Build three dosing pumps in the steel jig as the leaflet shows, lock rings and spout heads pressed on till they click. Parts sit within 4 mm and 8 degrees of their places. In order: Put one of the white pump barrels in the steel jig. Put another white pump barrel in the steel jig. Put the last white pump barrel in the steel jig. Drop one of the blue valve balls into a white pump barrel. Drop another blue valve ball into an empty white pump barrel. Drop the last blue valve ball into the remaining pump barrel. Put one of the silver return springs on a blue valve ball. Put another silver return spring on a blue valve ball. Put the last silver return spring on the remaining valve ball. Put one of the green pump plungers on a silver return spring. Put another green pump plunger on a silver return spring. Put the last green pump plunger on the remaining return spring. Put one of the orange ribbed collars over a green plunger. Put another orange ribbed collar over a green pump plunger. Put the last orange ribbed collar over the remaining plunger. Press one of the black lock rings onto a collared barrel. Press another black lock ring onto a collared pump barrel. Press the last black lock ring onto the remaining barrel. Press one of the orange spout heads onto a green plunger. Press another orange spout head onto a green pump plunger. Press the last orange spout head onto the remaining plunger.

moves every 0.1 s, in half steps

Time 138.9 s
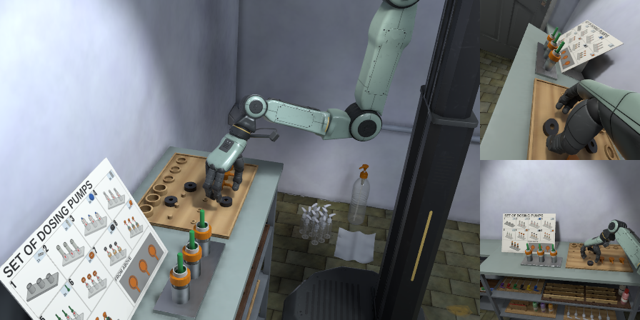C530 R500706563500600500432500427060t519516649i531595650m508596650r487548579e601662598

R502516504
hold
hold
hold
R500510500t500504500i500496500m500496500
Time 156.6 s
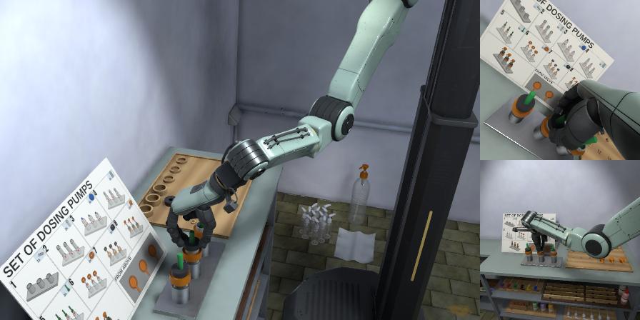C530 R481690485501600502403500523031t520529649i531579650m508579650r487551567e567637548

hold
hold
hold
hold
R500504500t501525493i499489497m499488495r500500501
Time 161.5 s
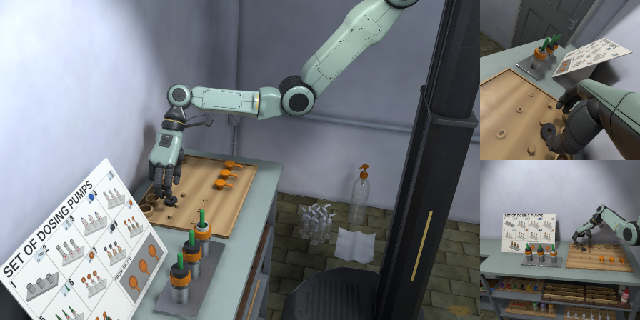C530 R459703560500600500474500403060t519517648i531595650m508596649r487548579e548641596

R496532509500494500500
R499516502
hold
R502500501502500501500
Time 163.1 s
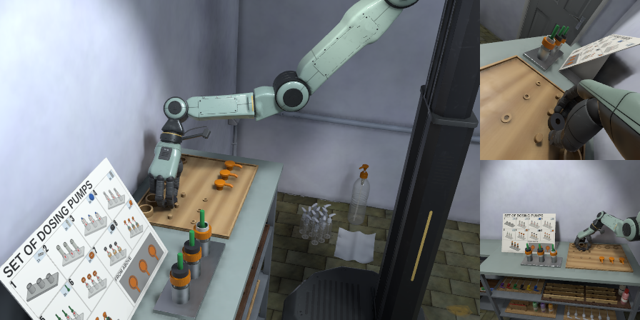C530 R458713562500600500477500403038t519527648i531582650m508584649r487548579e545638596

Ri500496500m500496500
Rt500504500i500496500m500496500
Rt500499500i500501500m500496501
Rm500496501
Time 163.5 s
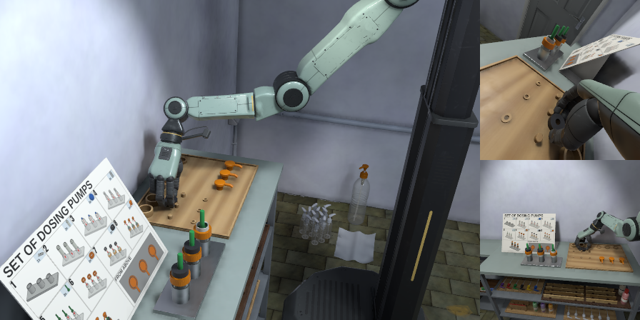C530 R459713562500600500477500403033t519528649i531580650m508580650r487548579e545638596

Rt500505499i499497499m500500499
Rt501512498i499494499m500499498r500500497
Rt501509499i500496500m500500499r500500496
Rt501508498i500495499m500497499
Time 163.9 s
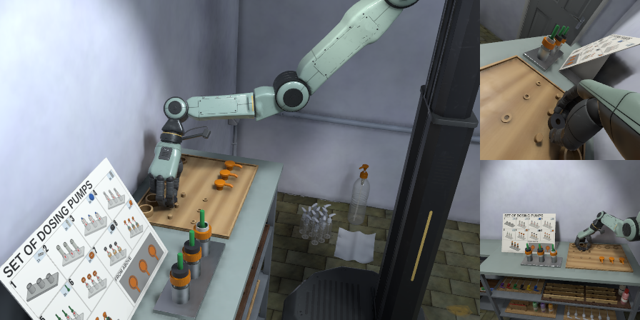C530 R459713562500600500477500403032t519530648i531580650m508580649r487548577e545638596

Rt501509499i499494499m500496499r500500497
Rt501510498r500500497
Rt501511498i499493498m499495498r500500497
Rr500501497
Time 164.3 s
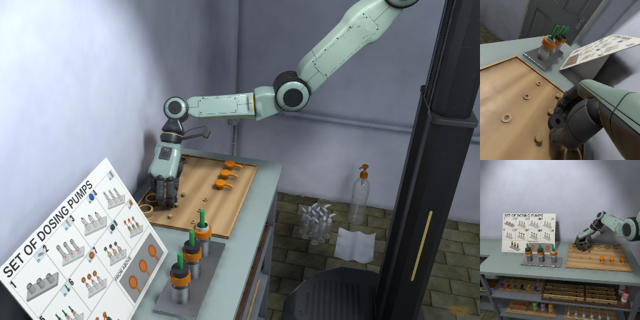C530 R459713562500600500477500403031t519530648i531580650m508580649r487548573e545638596

Rt501512498r500501497
R501496498m500495499r500501497
R503480495500504500500i499493499r500501497
R507462490500510500500t501513497
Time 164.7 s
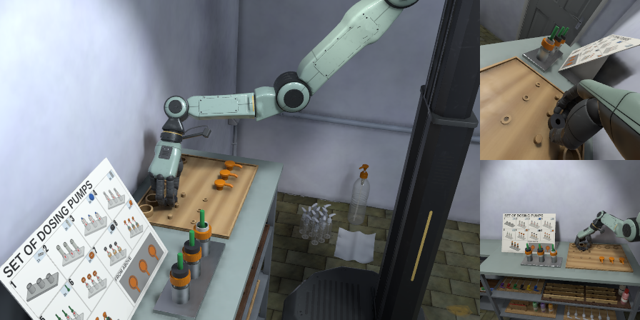C530 R459711561500600500476500403031t519530649i531579650m508579649r487550569e546639596

R513450475500518500500r500502498
R519444460500524500500t502515497i499492498m500494498
R525442447500528500500i498491498
R530442438500530500500
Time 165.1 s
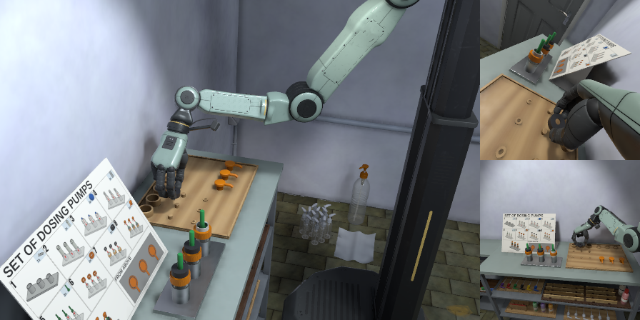C530 R463699553500600500460500408030t519530649i531580650m508580649r487552567e556646593

R533444433500532500500
R535446429498532499500
R538448426498532499500
R536450425500532500500
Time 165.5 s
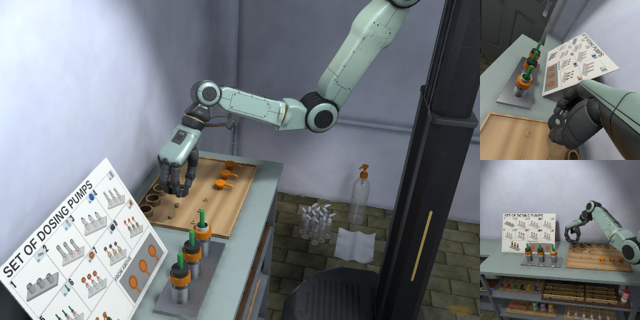C530 R469688540500600500441500419030t519530649i530580651m508579649r487552567e565651587

R537454423500532500500
R537456423500532500500
R538460422500532500500
R540466420500532500500
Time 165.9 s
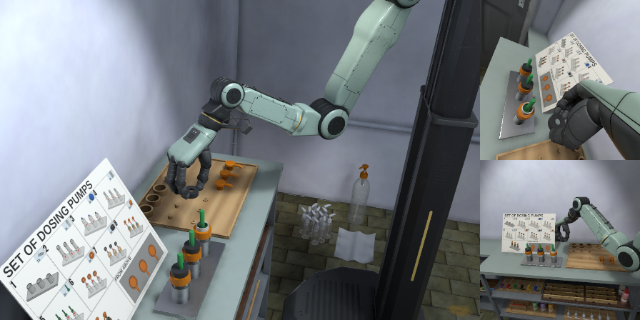C530 R478678523500600500423500437030t519530649i530580651m508579649r487552567e571652579

R535478427500528500500
R531490436498524499500
R522504455498516499500
R512516476
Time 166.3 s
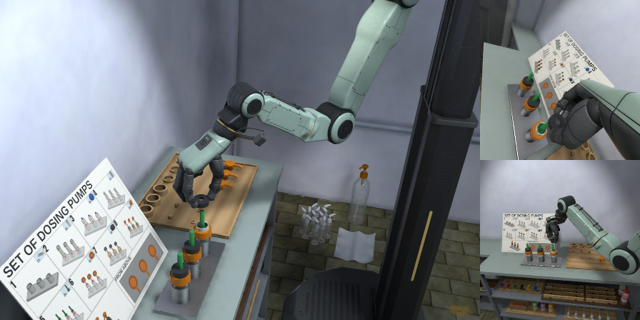C530 R485674508500600500411500454030t519530649i530580651m508579649r487552567e574651572

R504514491
R501506498
hold
hold
R500502500
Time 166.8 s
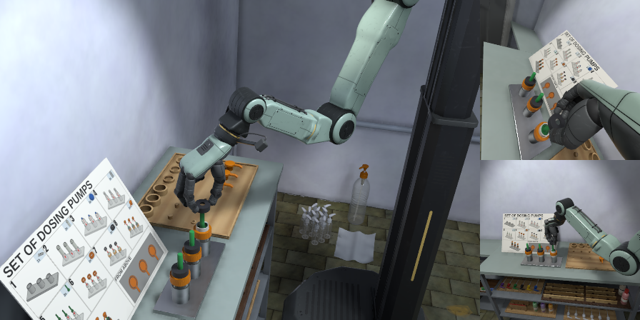C530 R486676506500600500411500455030t519530649i530580651m508579649r487552567e574652572

R500512503495500497500
R499520504489500495500
R499522504
R500520503
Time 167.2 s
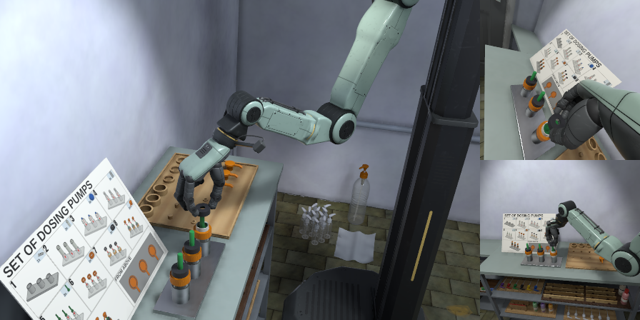C530 R486679506502600495411500455030t519530649i530580651m508579649r487552567e575652574

R500524500
R501530498
R500532500
R500530500
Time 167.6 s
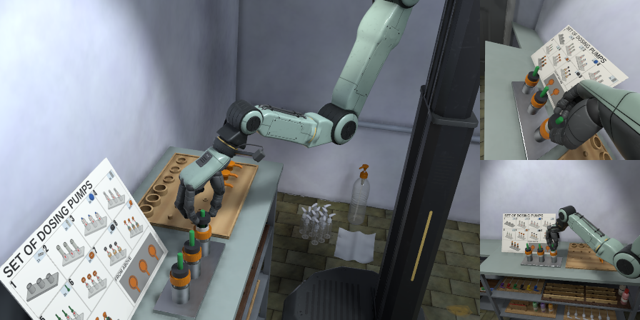C530 R486686506502600495411500455030t519530649i530580651m508579649r487552567e576653575

R500526500
R502520501
hold
hold
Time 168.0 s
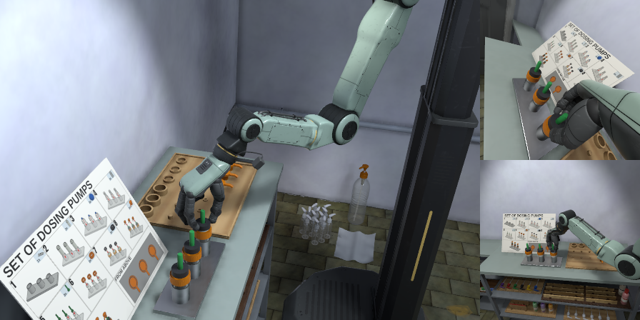C530 R486691506502600495411500455030t519530649i530580651m508579649r487552567e577654576

R500500500
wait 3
Rt501515496i499490497
hold
hold
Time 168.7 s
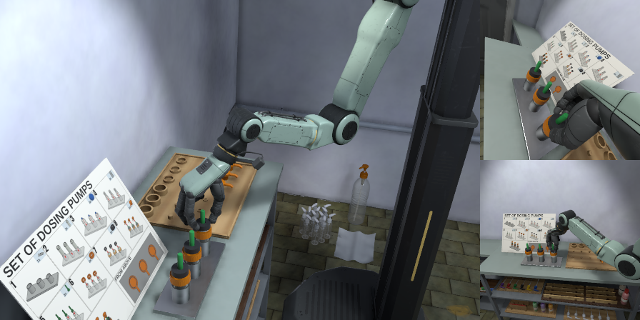C530 R486691506502600495411500455030t519530649i531579650m508579649r487552567e578654576

R500502500t502524493i498486495m500490496r500500501
R500506500t504535488i497481493m500485494
R500512500
R500514500t505536488i497480494m499484494
